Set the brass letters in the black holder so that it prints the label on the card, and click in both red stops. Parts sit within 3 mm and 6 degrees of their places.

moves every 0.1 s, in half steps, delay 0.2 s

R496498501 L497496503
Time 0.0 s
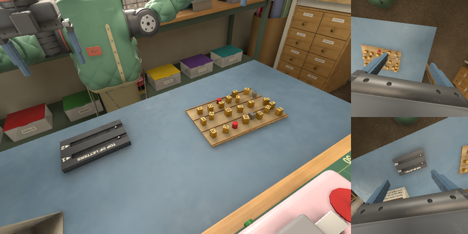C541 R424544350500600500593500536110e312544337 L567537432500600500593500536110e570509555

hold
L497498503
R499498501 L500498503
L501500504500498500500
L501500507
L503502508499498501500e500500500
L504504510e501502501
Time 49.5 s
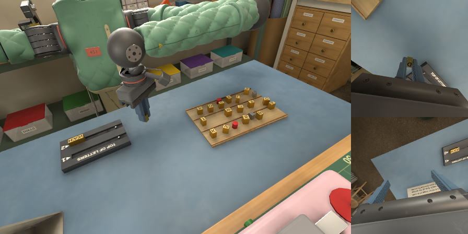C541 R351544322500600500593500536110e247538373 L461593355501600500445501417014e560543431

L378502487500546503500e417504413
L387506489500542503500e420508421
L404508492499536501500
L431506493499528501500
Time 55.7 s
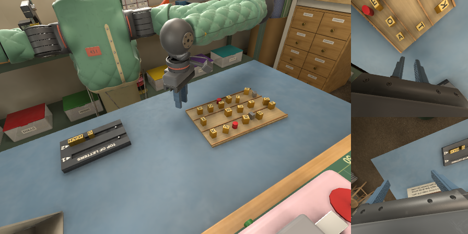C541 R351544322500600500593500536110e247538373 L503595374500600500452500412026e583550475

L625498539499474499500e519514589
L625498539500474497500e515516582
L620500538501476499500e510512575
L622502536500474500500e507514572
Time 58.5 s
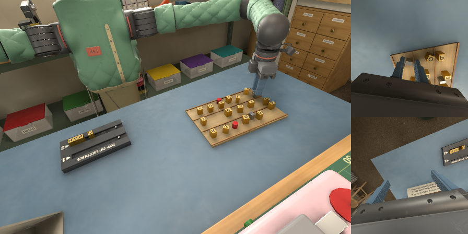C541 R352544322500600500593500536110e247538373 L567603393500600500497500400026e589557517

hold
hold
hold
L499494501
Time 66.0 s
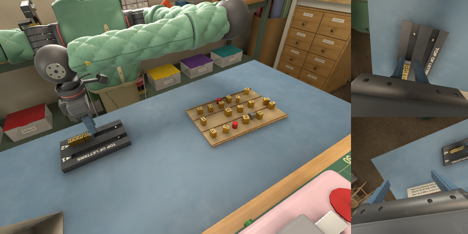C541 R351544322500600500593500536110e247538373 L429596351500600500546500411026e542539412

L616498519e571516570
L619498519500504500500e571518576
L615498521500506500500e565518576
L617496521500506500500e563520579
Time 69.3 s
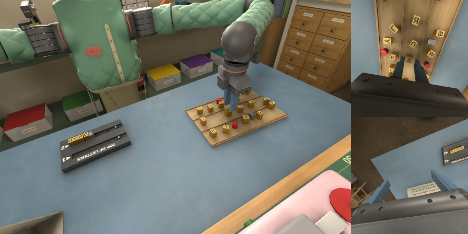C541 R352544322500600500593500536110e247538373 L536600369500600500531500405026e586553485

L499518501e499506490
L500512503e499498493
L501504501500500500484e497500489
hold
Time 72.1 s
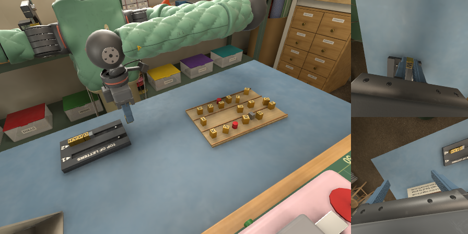C541 R351544322500600500593500536110e247538373 L452593356500600500543500410017e558541429

L412506489499496501500
L436506493
L463506497500498500500e469502472
L482502502
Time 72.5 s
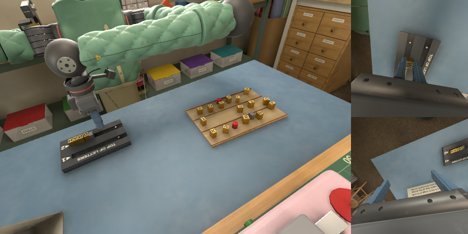C541 R351544322500600500593500536110e247538373 L429595352500600500546500411017e541540411

L494498503
hold
L501498501
hold
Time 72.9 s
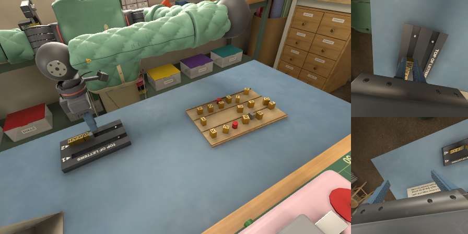C541 R351544322500600500593500536110e247538373 L426596352500600500547500412017e539539409

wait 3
L503496503
L504496504
hold
hold
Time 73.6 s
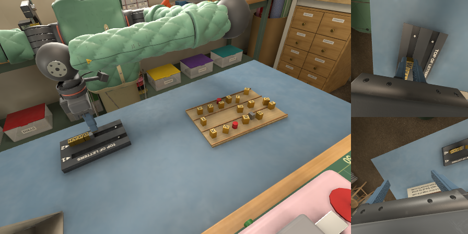C541 R351544322500600500593500536110e247538373 L427596352500600500547500412017e539539410

hold
L501502501
L501508501
L500514503
L500518503
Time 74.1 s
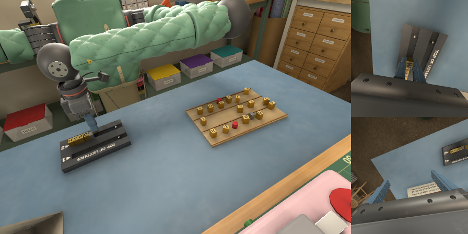C541 R351544322500600500593500536110e247538373 L427598352500600500547500412017e539540409

L500518503
L500516503
L500510503
L500506503
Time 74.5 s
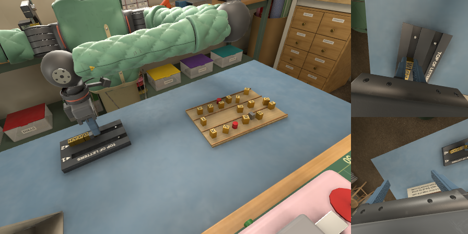C541 R351544322500600500593500536110e247538373 L427602352500600500547500412017e539543409

L499502501
L500500500
L501498501
hold
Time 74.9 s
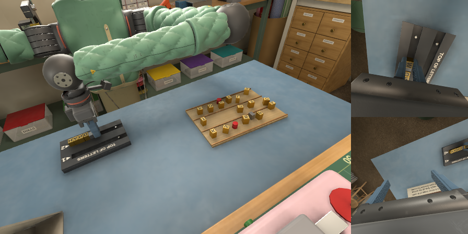C541 R351544322500600500593500536110e247538373 L427603352500600500547500412017e539543409

hold
L500498503500500500515
L500498503500500500509
hold
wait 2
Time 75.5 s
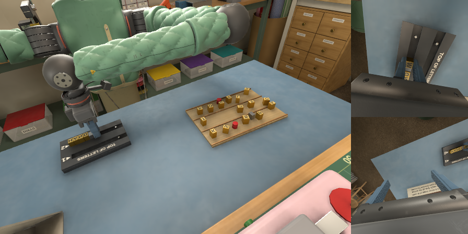C541 R351544322500600500593500536110e247538373 L427603352500600500547500412029e539544409

hold
L501492501
L501484501
L503474503
L504468504
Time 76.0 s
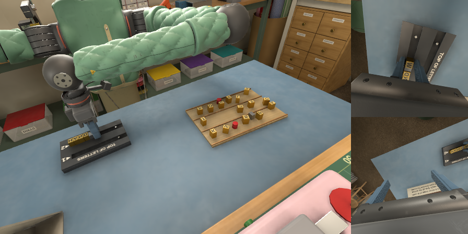C541 R351544322500600500593500536110e247538373 L427603352500600500547500412026e539543409

L520466508500492500500e513486513
L545470514500480500500e527484527
L574480519500468500500
L598490526500458500500
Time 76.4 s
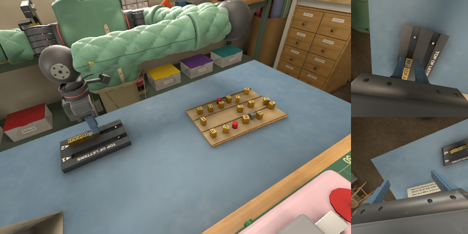C541 R351544322500600500593500536110e247538373 L430596353500600500551500414026e543539413

L610496531500450500500
L616498530500448500500e571502582
L616498530500448500500
L616496530500448500500
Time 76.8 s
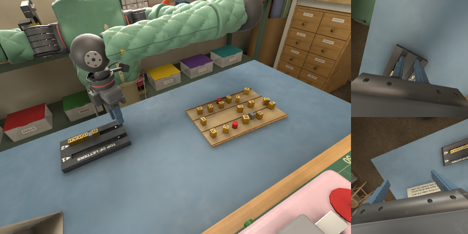C541 R352544322500600500593500536110e247538373 L452595358500600500577500436026e559539430

L619498533500448500500
L619498533500448500500e553506592
L619498530501446499500
L616500530501448499500
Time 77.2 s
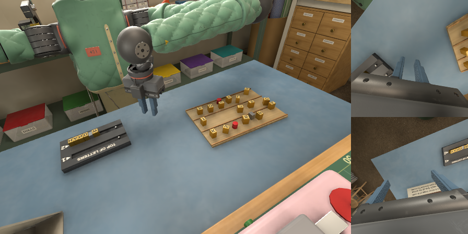C541 R351544322500600500593500536110e247538373 L477595365500600500596500471026e573540453

L610504531500452500500
L599508528500456500500e530516575
L578508521501464499500e520510554
L551508514500478497500e511508531
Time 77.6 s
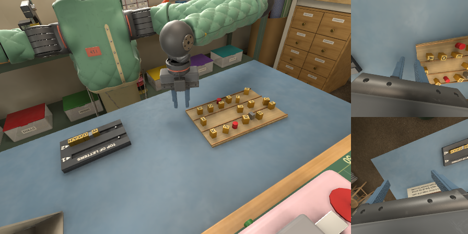C541 R351544322500600500593500536110e247538373 L502596372499600500600501509026e582544473

L528506508499488499500
L511502506500494500500
L503500503
hold
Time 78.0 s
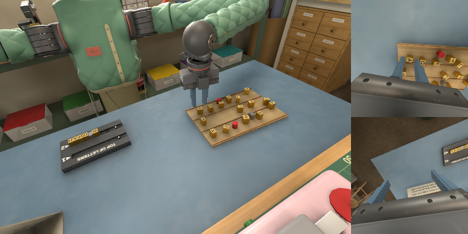C541 R352544322500600500593500536110e247538373 L512598374500600500597500525026e583545479

hold
hold
hold
L499498501
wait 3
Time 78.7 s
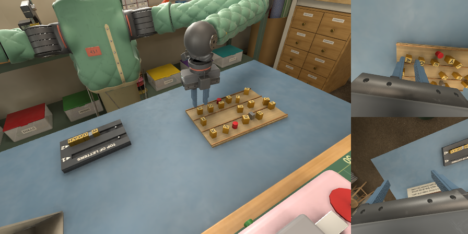C541 R352544322500600500593500536110e247538373 L512598374500600500597500525026e583545479

L499502501
L499508501500502500500
L500514503
L501520501
L501522501
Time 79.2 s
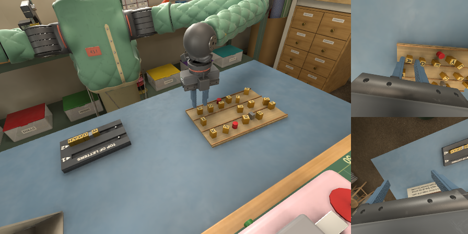C541 R351544322500600500593500536110e247538373 L512600374500600500597500524026e583546478

L500518503
L500512503
L500504503500500500484
L500500503
